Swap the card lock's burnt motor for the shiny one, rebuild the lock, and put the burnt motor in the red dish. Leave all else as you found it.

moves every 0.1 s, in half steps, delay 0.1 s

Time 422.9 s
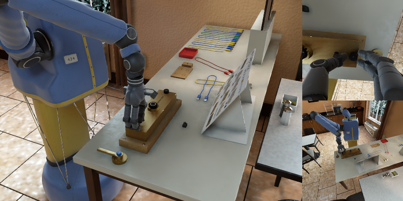C531 R482674497500600500469500405025t500475676i515523678m485523678e385536480

R499498502500402500500t500504500i500496500m500495500
R499496504500422500500t500504500i500496500m500495500
R498496501500460500500t500501500i500496500m500499500e499504496
R499498502500492500500t500499500i500495500
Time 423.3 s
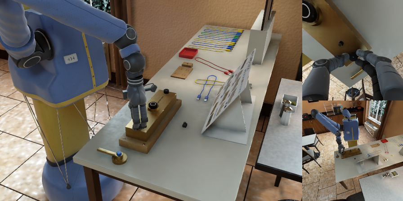C531 R482674497500600500536500407017t500479677i515519678m485519679e386532485

R501498502500506500500t500503499i500499499m500496499
R501498502500528500500t500507498i500497499m500494498
R501498504500564500500t500511496i500495497m500492497
R501498504500590500500t500508497i500496498m500493497
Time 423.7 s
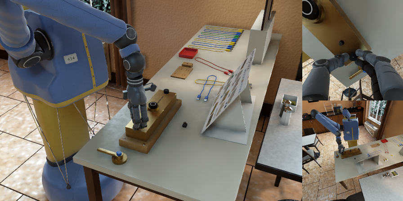C531 R482674497500600500532500405016t500479677i515518678m485518679e385533483

R501498502500596500500t500508497i500495498m500493497
R501496502498600499500e499526477
R501496502498600499500m500493498
R501496502500598500500i500496499
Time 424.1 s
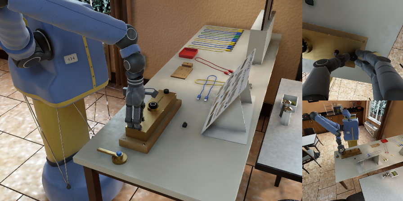C531 R482674497500600500463500407013t500481676i515517677m485517678e384539478

R502496501500598500500e498524480
R500496500500598500500
R499496502498598499500
R499496502498600499500e499524481
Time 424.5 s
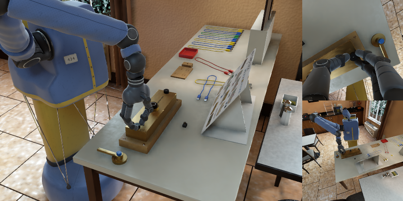C531 R482674497500600500410500456013t500481676i515517677m485517678e384544474

R499496502500600500500
R499496502500598500500e499524481
R499496502500596500500
R499496502500598500500e500522485
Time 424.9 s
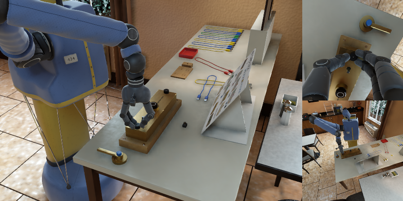C531 R482674497500600500404500528013t500481676i515517678m485517678e383549470

R499496502500600500500
R499496504498600499500
R497496503498600499500e500522485
R499496504500598500500
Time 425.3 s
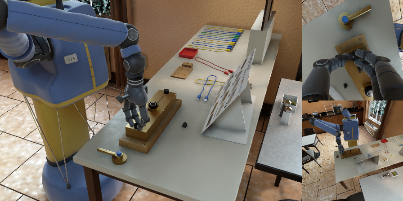C531 R482674496500600500448500586013t500481676i515517678m485516678e383553466

R499496504500598500500e500522485
R499496504500598500500
R499496504500594500500e500520487
R499496504500594500500
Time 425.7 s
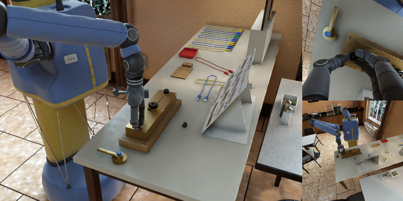C531 R482674496500600500519500598013t500481676i515516677m485516678e382557464

R498496506500594500500e499520489
R499496504500596500500
R501496504500596500500e501520490
R501496504500594500500
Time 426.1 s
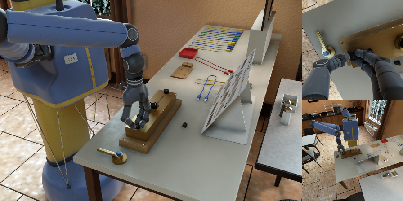C531 R481674497500600500578500562013t500480676i515516677m485516678e382561461

R500496506498594499500e501518490
R500496506498594499500
R501496504500596500500e501518490
R501496504500596500500
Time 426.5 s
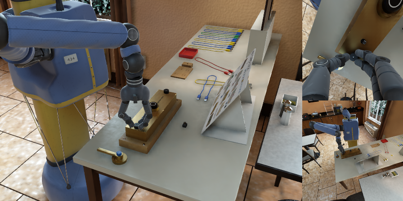C531 R481674497500600499600500496013t500481676i515516677m485516678e383565460

R501496504500592500500e500518492
R501496504500566500500
R501496504498528499500
R501496502498506499500t500507497m500495498
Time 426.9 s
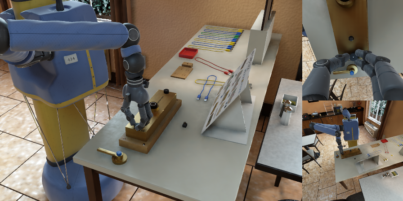C531 R481674497500600500578500438013t500481676i515516677m485516678e383567458

Rt500505498i500498499m500497499
hold
Rt500502499i500499499m500498499e498494501
R499496502500498500500t500500499i500501500m500501500e496486505
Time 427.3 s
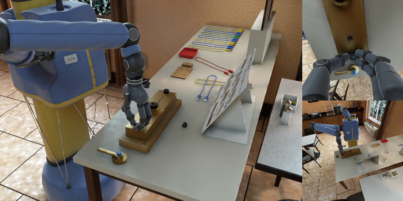C531 R481674497500600499577500436014t500480676i515517677m485516678e383567458

R499496504500494500500t500499500i500502500m500502500e496482507
R499496504500490500500t500498500i500503500m500503500e495482509
R499496502500464500500t500496500i500504500m500504500e497482510
R499496502500430500500t500493500i500507500m500509500
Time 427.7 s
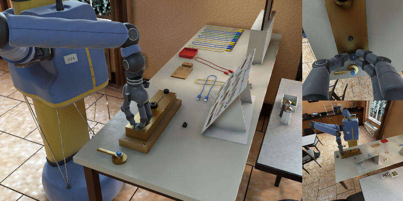C531 R481674497500600500579500439017t500479676i515519677m485518678e383563461

R499498502502412501500t500495501m500508500e496488505
R500498500500406500500m500505500
R500496500500404500500i500502501e498486508
R499498502500406500500
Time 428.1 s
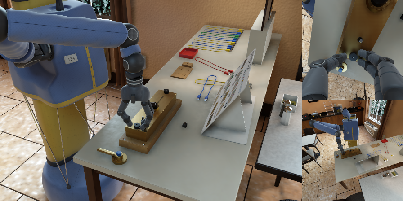C531 R481674497500600500600500495031t500472677i515525677m485526678e382559462

R499498502500406500500e500486508
R501498502500408500500
R501496502500410500500e503484511
R500498500499412502500e503496503
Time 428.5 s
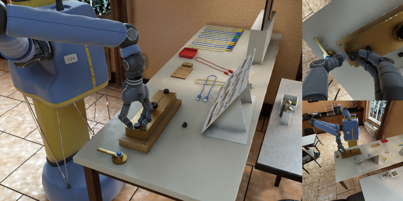C531 R482674497500600500579500561031t500472677i515526678m485526678e382556465

R501496502500410500500
R501498502500408500500
R501498502500406500500
R501496502500402500500e502484513
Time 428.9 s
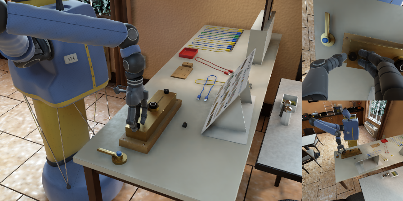C531 R482674497500600500532500595031t500472677i515526678m485526678e382554466

R501496502500400500500
R503496503500402500500e504480514
R501498502500402500500
R501496504500400500500e504480516
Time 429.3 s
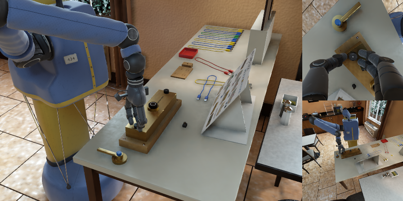C531 R482674497500600500452500588031t500472677i515526678m485526678e383550469

R499498504500402500500
R501496504500402500500
R501498504500402500500e504480516
R501498504500402500500
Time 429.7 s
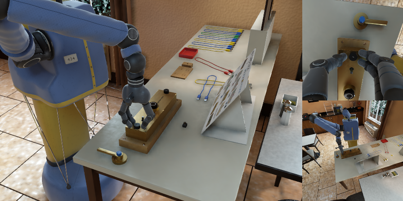C531 R482674497500600500405500531031t500472677i515526678m485526678e384545472

R499496504500402500500e503480518
R499496504500402500500t500506500i500495500m500495500
R499498504500400500500i500494500e503480518
R499498504500400500500t500507500i500494500m500495500
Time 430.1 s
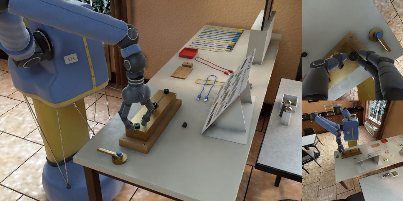C531 R482674497500600500408500460029t500473677i515525678m485526678e384540477

R499496504500402500500t500506500i500494500m500495500e504480520
R499498504500402500500t500506500i500494500m500495500
R499496504500422500500t500501499i500494500m500495500
R498498501500458500500t500504498i500497499m500498499e501504496
